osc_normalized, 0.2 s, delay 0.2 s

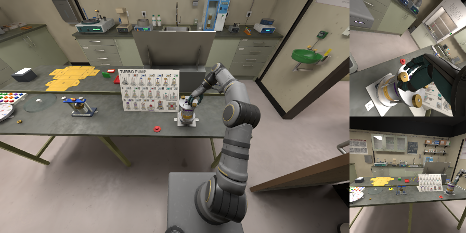R 526 39 199, -2 5 -100, -32 95 6, 33, tips 13 16 104, 20 62 106, 6 63 105. Base. Head 0 50. Camera 17 159 687, 64 0 -77, 0 -100 0

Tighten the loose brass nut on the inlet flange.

[0.000, 0.000, 0.000, 0.000, 0.000, 0.000, 0.43, 0.000, 0.016, 0.000, 0.000, -0.019, 0.000, 0.000, -0.016, 0.000, 0.000, 0.000, 0.000, 0.000, 0.000]
